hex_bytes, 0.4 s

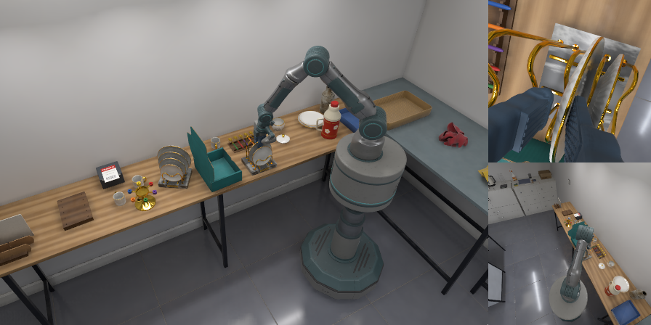R 74 1334 1580, -9 98 17, 44 19 -88, 17. Base. Camera 2283, -1 68 73, 100 1 0

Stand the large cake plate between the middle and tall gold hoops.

80F7F86437FF8027F2CF9800800800
